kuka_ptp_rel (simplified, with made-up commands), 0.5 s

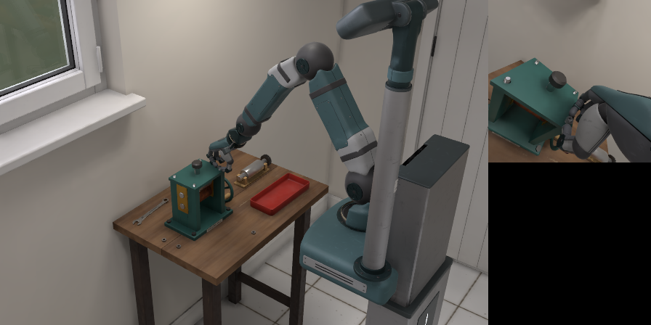R joints 8 29 115 -2 0, 605 -58 182, 0 0 -100, 99 -13 0, 10, tips 17 30 106, 18 65 108, 7 44 74. Torso joints 658. Base. Camera -524 1267 1266, 52 -67 -52, -79 -62 0

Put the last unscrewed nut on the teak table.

PTP_REL {A1 0.65, A2 -0.04, A3 0.77, A4 -0.73, A5 14.55}
GRIP(9.7)
